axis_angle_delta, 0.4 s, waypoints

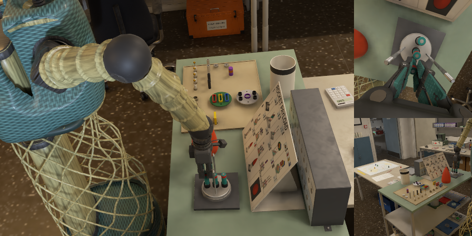R 516 -433 124, -1 0 -100, -21 -98 0, 14. Base. Camera 419 -1479 1349, 2 74 -67, 98 -14 -13

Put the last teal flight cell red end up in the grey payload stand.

position: -0.1 0.0 -1.0; gripper: 0.0
base: 0.0 0.0 0.0
